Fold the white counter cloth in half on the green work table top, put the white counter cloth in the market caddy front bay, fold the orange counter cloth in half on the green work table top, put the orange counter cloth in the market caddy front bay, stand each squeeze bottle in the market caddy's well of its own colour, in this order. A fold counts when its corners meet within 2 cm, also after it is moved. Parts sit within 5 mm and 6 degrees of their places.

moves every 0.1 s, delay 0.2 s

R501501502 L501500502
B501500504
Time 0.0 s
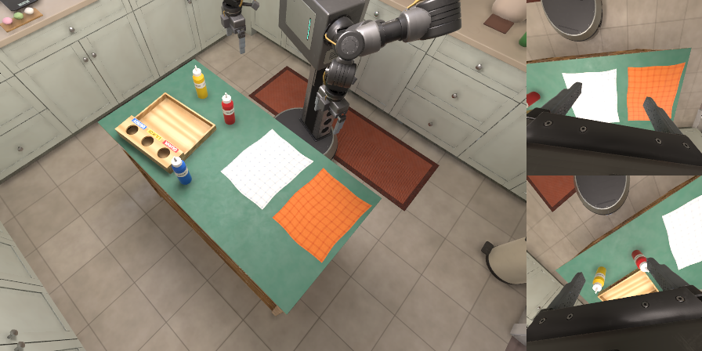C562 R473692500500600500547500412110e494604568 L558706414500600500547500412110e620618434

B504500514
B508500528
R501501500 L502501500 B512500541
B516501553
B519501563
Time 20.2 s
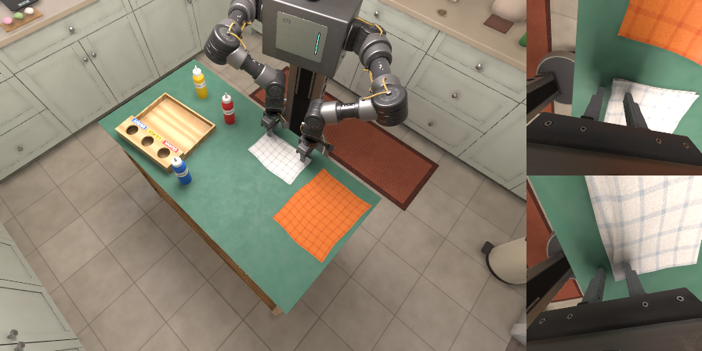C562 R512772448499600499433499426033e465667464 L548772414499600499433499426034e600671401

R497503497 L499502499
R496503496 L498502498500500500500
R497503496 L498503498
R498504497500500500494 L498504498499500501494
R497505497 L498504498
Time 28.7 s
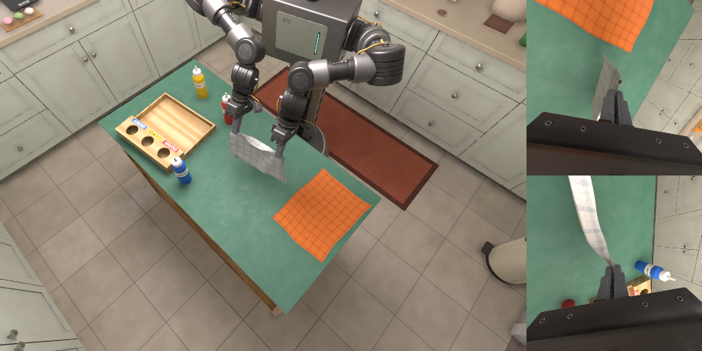C562 R478720412481593469444464426002e457634480 L516720384482595473443467424003e587642412

R510505513510509494500 L502504498507509496500
R503501507505505496500 L500501499504505498500
R501500502502502499500 L500500500501502499500
hold
R501500500
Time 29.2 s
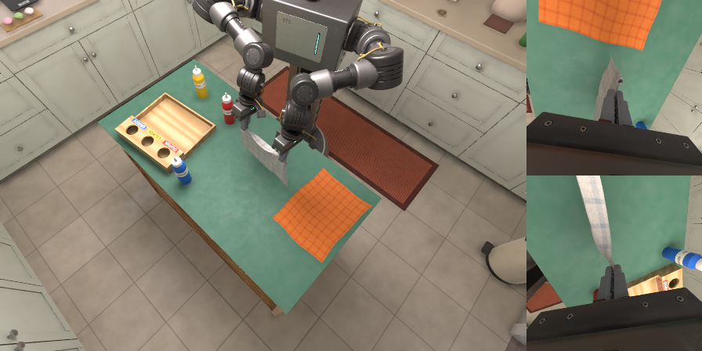C562 R483723418486598486431480430002e460636477 L518723383485598486431480430003e586643412

L500499500
hold
R498500501
hold
hold
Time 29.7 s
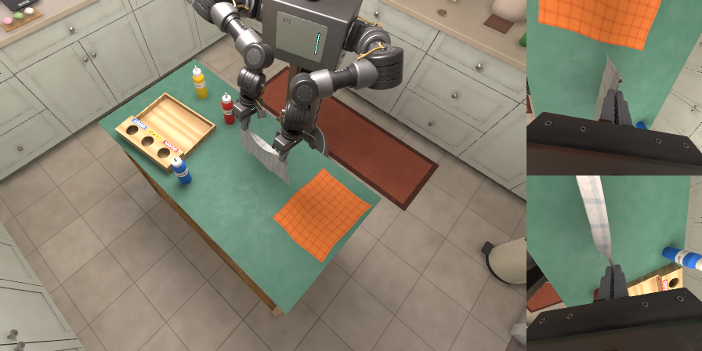C562 R483723418485598486432479430002e460636477 L518722383485598485431479430003e586643412

hold
hold
hold
R498510498 L498510499
R496519497 L497519497
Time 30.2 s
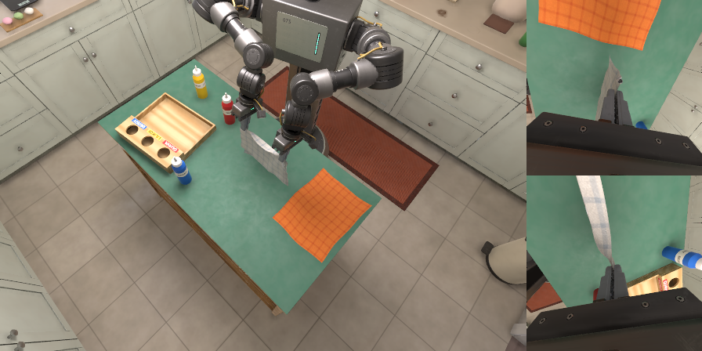C562 R483723418485598486432479430002e460636477 L518722383485598485431479430003e586643412

R495523495 L496523495
R496521496 L496521496
R501519502499500500500 L501519502
R508519508 L507519508499500501500
R514522514 L513523514
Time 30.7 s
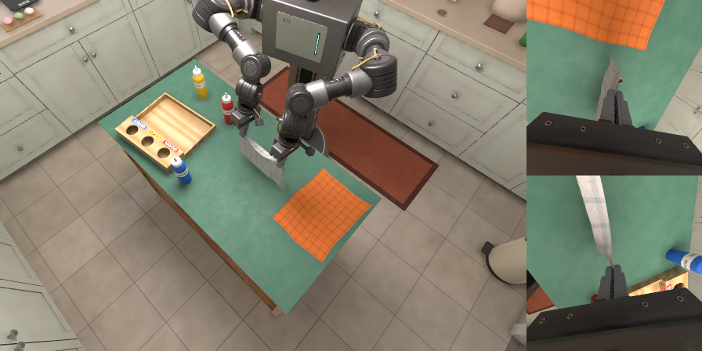C562 R482734417485598485432479430002e459643474 L517734382486598485431479430003e584649409

R517527517 L517527517
R519531519501500500500e504513493 L520530518501500499500
R520532521502500498500 L521532520502500498500e512513494
R521531522502500498500 L521532522502500498500
R521530522502500498500 L521530522502500498500
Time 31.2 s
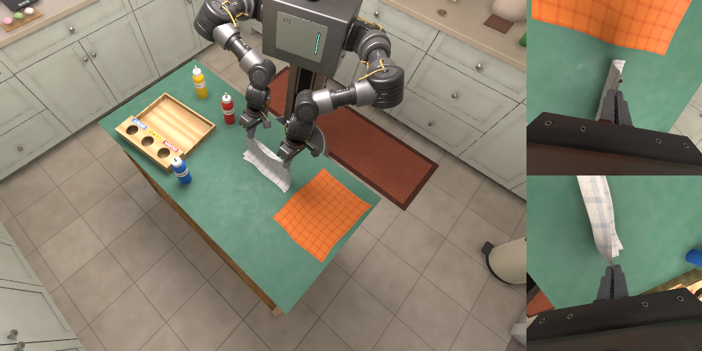C562 R490748425486598486431480430002e459650470 L526747390486598486431480430003e592657405

R522530522503500497500 L522530523503500497500
R521528521504500496500 L521528521504500497500
R520527521504500496500 L520527521504500496500
R520526521504500496500 L520525521504500496500
R520521521503500497500 L520521521504500496500e504509498
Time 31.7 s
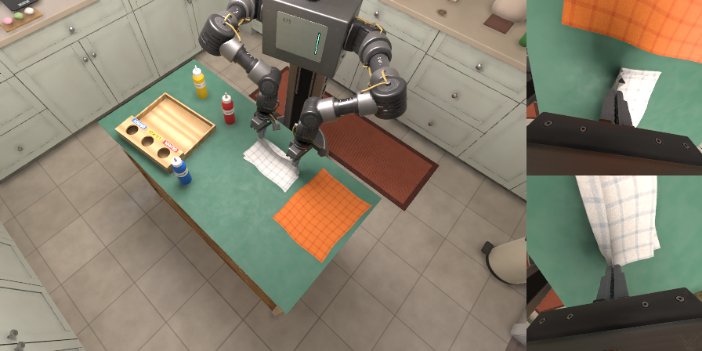C562 R501763436491599491431488429002e461661466 L537763402491599491430487429003e597665403

R518515519502500498500 L519516519
R516510517502500498500 L516510516502500498500
R512506513501500499514 L513506513501500499514
R508502508 L508502508
R504499504500500500531 L504500504500500500530
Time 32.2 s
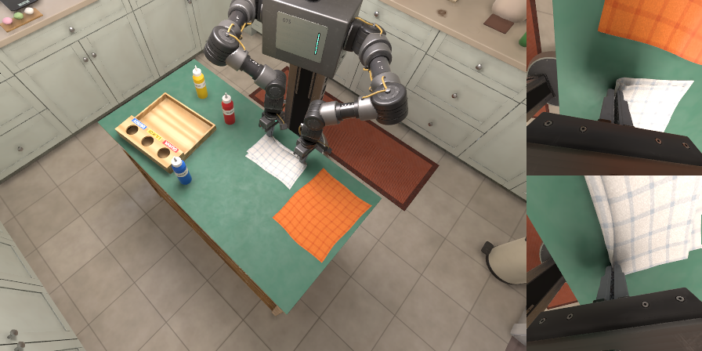C562 R510771446495600495430493429003e465668464 L545770411495600495430493429004e600669402

R502497501 L501498501
R501495501 L501495501
R500489501 L500489501
R500482501 L500481501
R500475501499500501500 L501475501
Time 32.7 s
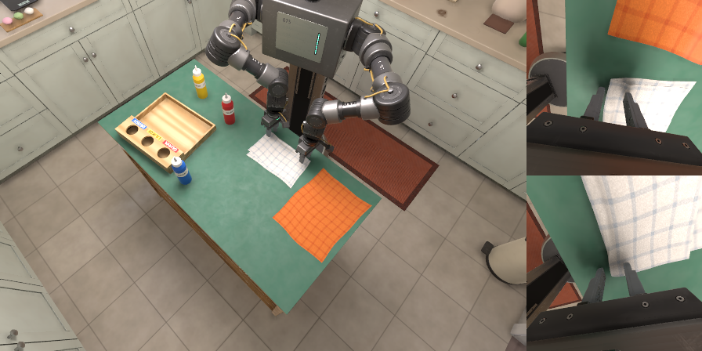C562 R511768447495600495430493429034e465666464 L547768412495600495430493429034e601668402

R501471502498500502500 L502471501498500501500
R500474503498500502500 L502474501497500503500
R500480502498500502500 L502480500
R500490501 L501490500499500501500
L500496499
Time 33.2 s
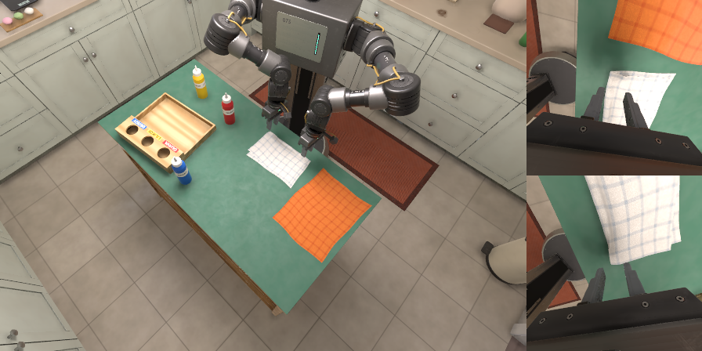C562 R511755448492599492430488429034e466656466 L548755412492599492430489429034e606659404

hold
hold
hold
hold
R501499500
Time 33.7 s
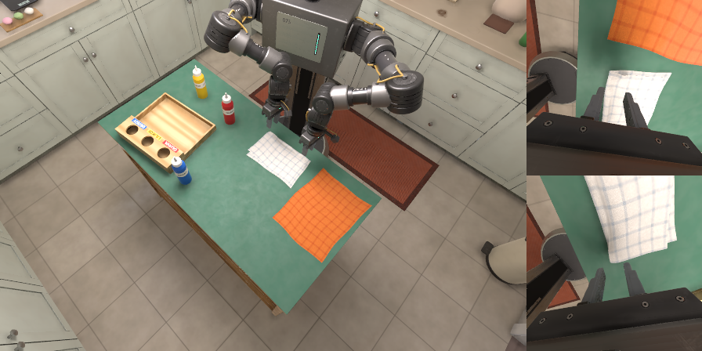C562 R511755448492599492430488429034e466655466 L548755412492599492430488429034e606659404

Re504495501
hold
hold
hold
hold
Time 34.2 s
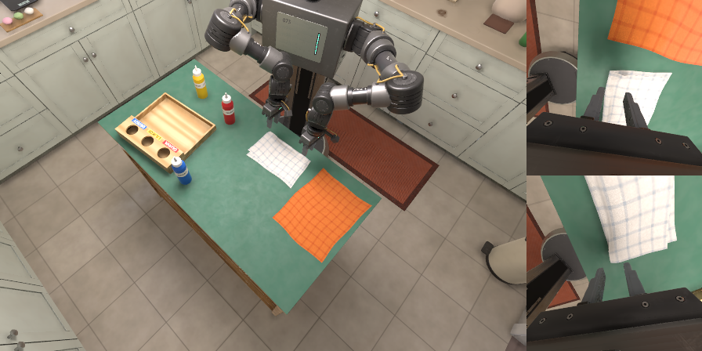C562 R512755448492599492431488429034e467654467 L548755412492599492430488429034e606659404

R494503493499500501492 L493503493500500501492
R488507484498499501481 L486507486499499501480e491504498
R482510477498499501500 L480511480498499501500e485506498
R479512474498499502491 L476512476498499502481e483509498
R478512474498499502500 L476513476498498502500
R481512475498499502495 L478513478498498502495
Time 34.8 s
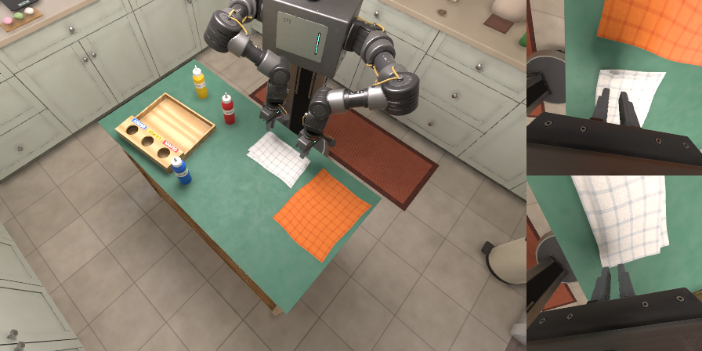C562 R506758441490599490431486429008e465657466 L542758406490599490431486429008e601662403

R486514481 L485515484
R492517489499499501500 L490516490499500501500
R497517496 L496517496
R499516499 L499515499
R500513500 L500514501
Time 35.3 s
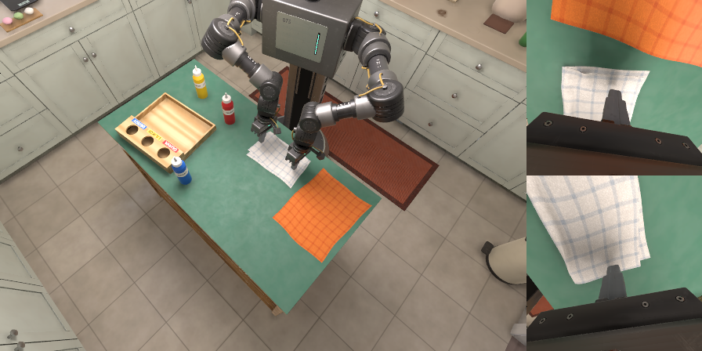C562 R499767431488598488433483428000e464664465 L533767397488599488433483428000e594669402

R500512500 L500511500
R498507497 L499507498
R496502492 L498502494
R495502490 L498502492
R495501489 L498501491
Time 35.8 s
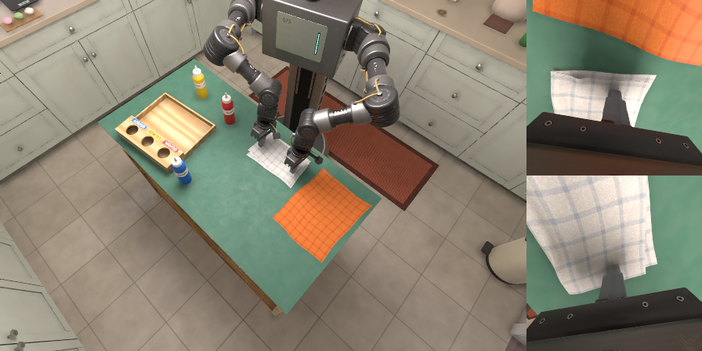C562 R498771430488598487433482428000e464667464 L533771397488599488433483428000e594672402

R495501489 L498502491
R495501489 L497502491
R496501491 L497501492
R496499491500500500510 L498500493500500500510
R497489494500500500508 L499490495500500500508e502491501
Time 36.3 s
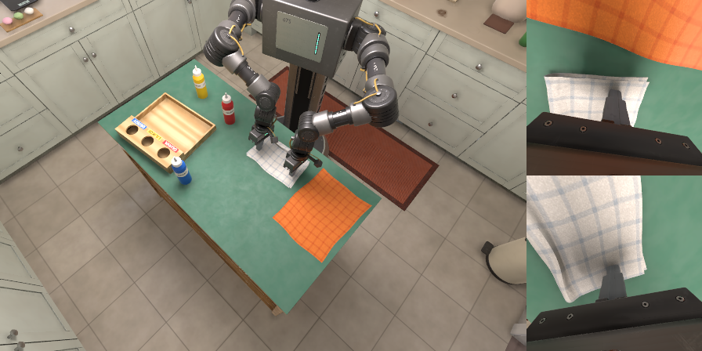C562 R496771425488598487433482428000e464668464 L532771393488599488433483428000e593673402

R500479498499500500514 L500479499500500500514e504482502
R506472508500500500500 L505472507e507477503
R512472517501500499513 L511472515500500500514e513478503
R518479525 L518479523501500499500e517484502
R523487529501500499508 L522486529502500498508
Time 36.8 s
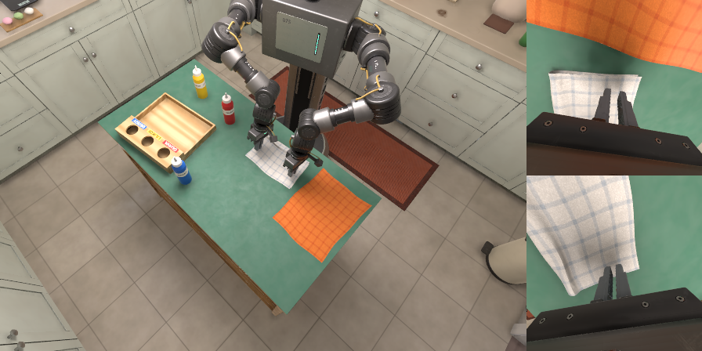C562 R497761426488599488433483428021e464661466 L533761394488599488433483428022e596665403

R526491532502500498500 L524491531502500498500
R525492532502500498505 L523492530502500498504
R521492528502500499500 L520492527
R516494522 L515494521502500499500
R509497512 L509497512
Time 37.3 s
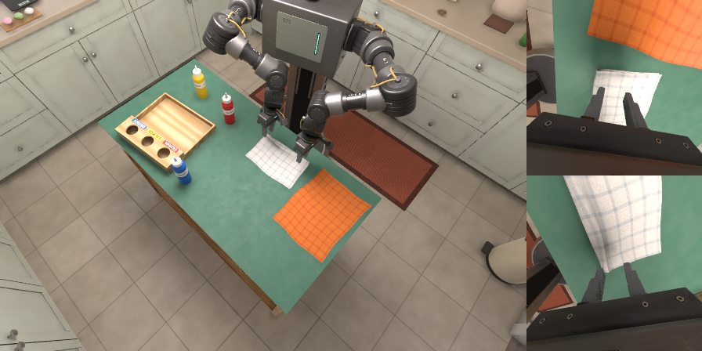C562 R508756440491599489433486427034e466656466 L544756408491599490432486428034e604660404

R503500504501500499500
hold
R499500500
hold
hold
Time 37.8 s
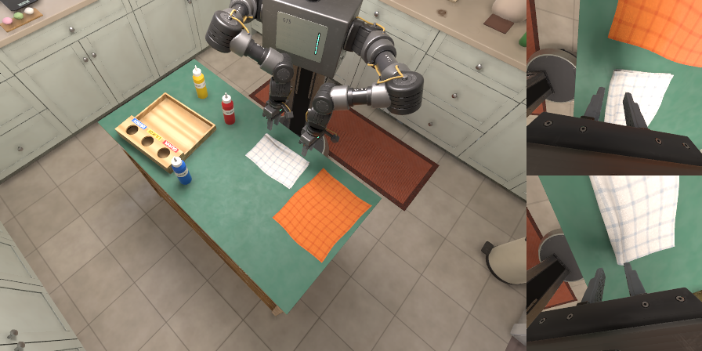C562 R512755445492599491432488427034e467655466 L547755412491599492432488427034e606659404

hold
L500499501
hold
hold
L500500500
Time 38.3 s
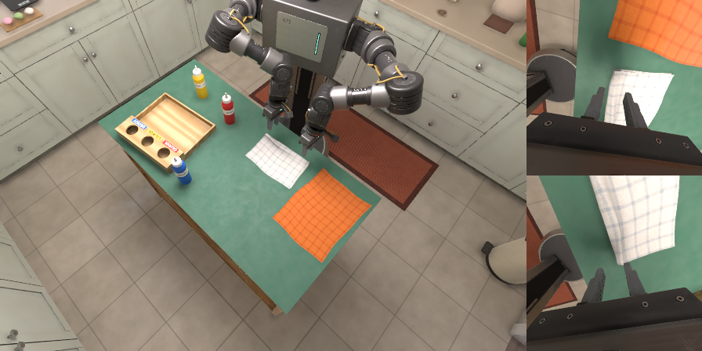C562 R512755445492599491432488427034e467655466 L547755412491599492432488427034e606659404

hold
R499505498501500499500 L500505499501499499500
R497513494504498497500 L500513496503498496500
R495521492505497495500 L499521495505497495500e487512497
R494525492505497495500 L498525495505497495500e485514497
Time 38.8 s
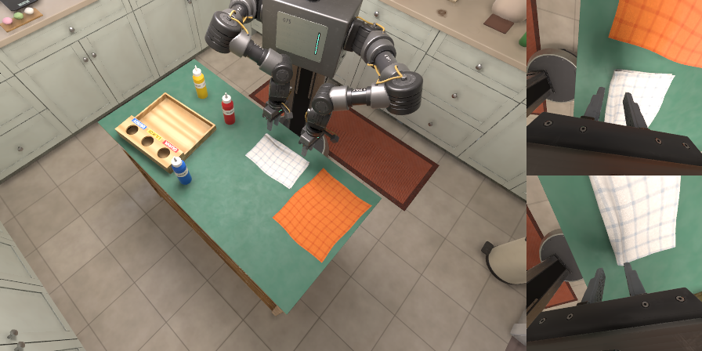C562 R511758443494600494433492426034e466658466 L547758411495600494433492426034e604661403

R495526495504498497500 L499526496504498496500e487516497
R498524498 L501525499
R501520500 L501520500
R501515501 L501515500
R500510500500500500503e501504499 L500510500
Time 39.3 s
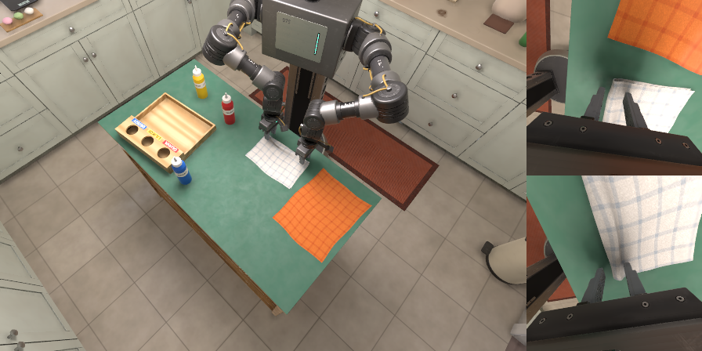C562 R510770441498600499435498424034e463668464 L547770410499600499435499424034e599669402

R499504499
R498502499500500500506
R497502498
R497502497 L499503500500500500500
R498503498499501500500 L499504500499500501500
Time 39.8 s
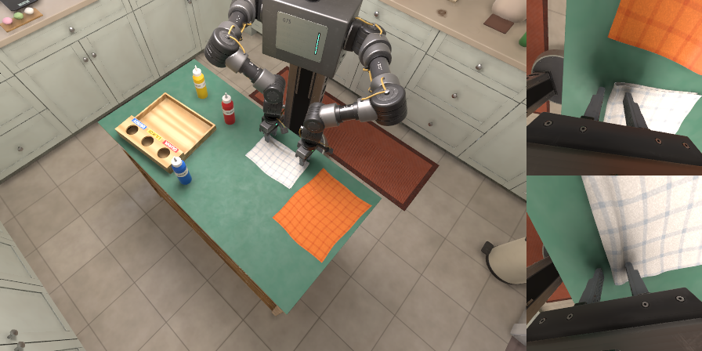C562 R510772441498600499435498424039e464669464 L547772410499600498435498424034e599671402

R498504498499501500494 L499504500499500501495
R497504497 L498504499
R495504495500500501485 L497504497501501500487
R496504496 L496504496
R496504497500500500490 L497504497500500501491
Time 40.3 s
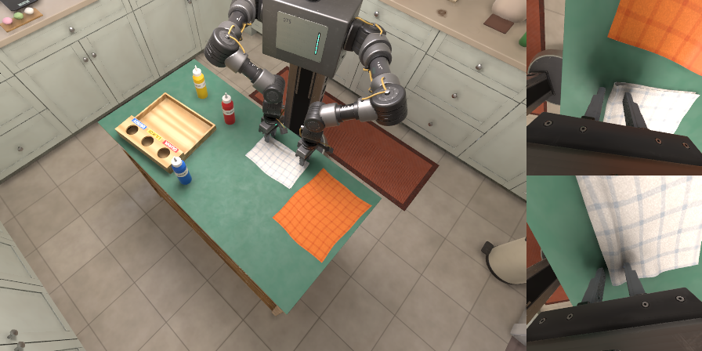C562 R508772440497600497435496424024e464669464 L546772409498600496435496424021e599671402

R495504495499500500500 L496504496
R494504494499500501491 L496504495499500501492
R493504493499500501500 L495505493499500501500
R492503493499500501494 L496505494
R493503493499500501494 L496504494
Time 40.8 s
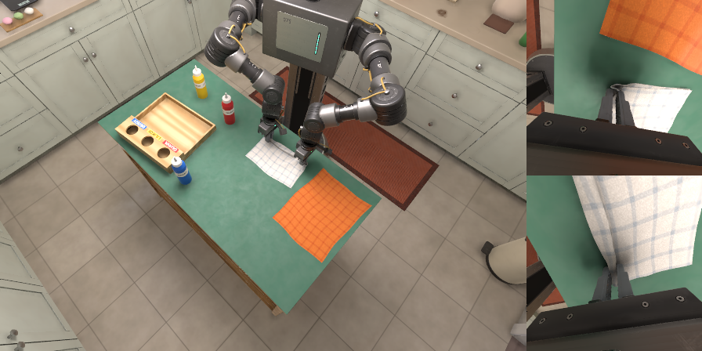C562 R507772438496600495435494424010e464669464 L544772408496600495435493424007e598671402

R494501494499500501495 L497502494
R495498496500500501495 L498499495
R496497498500500501495 L499498497
L500498499
hold
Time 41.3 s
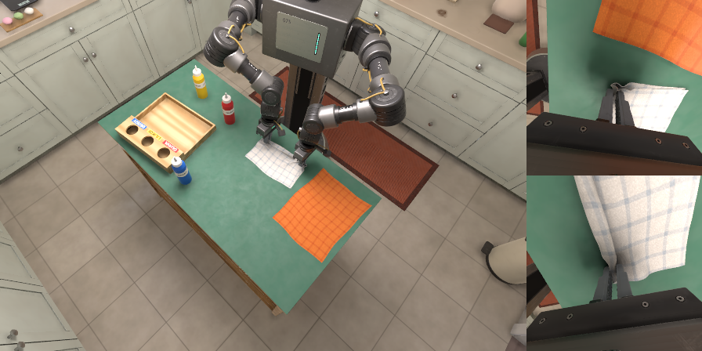C562 R505771436495600495435492424009e464668464 L543771406496600495435494424006e598671402

hold
L500500499500500500495
hold
hold
R500489499497500502500 L499489499496500503500
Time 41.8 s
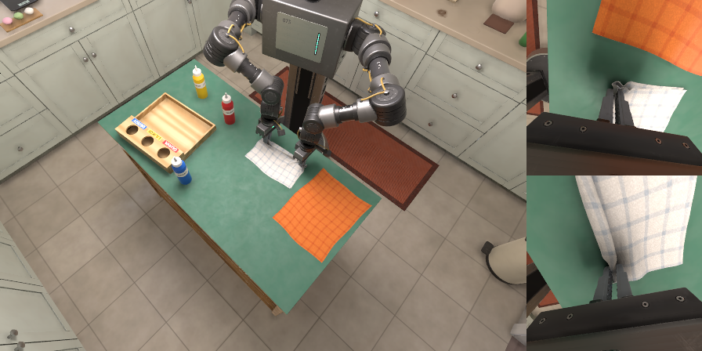C562 R505771437495600495435492424009e464668464 L544771406496600495435493424004e598670402

R499476498493500505500 L497477497493500506500
R498465498491500508500 L495466495491500508500e514476504
R497461498491500509500 L495461495490500508500
R496458496492500508500 L494458494491500507500
R495458494493500506500 L493458493493500506500
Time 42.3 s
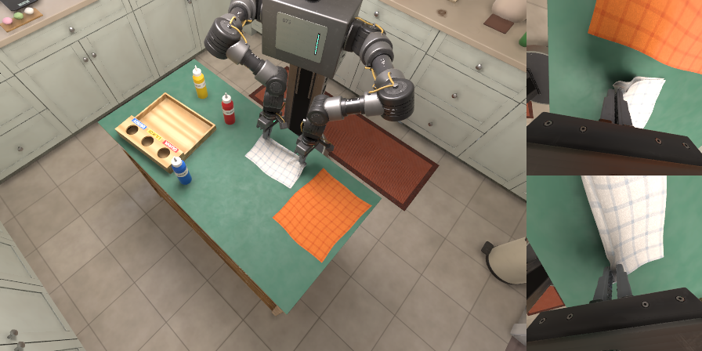C562 R504758435485597483437478426009e467657466 L542758404486598483437478426002e604662403

R494457492495500504500 L492457491495500505500
R493457492496500504500 L493457491496500503500e509472510
R493456492497500503500 L493456492497500503500e506471512
R491457491497500503500 L492457492497500503500
R485464486495498503500 L487464490496497502500
